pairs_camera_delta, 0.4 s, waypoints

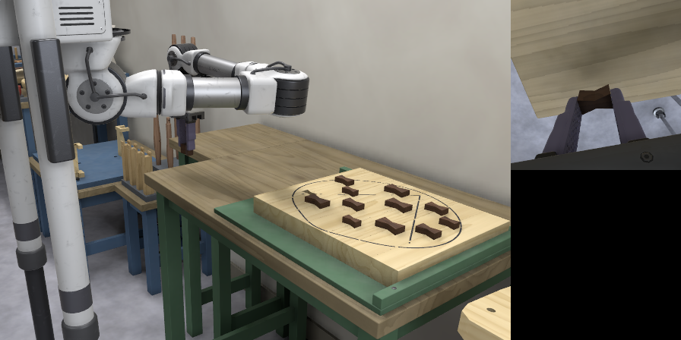R -181 -69 1367, -1 95 33, 61 26 -75, 33. Base. Camera 485, 0 -95 -33

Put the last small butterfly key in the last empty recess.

position x=+114 y=+28 z=-83 rotation rx=-0.1 ry=+0.6 rz=+0.3 grip=-33 | base forward=+0 left=+0 turn_left=+0.0
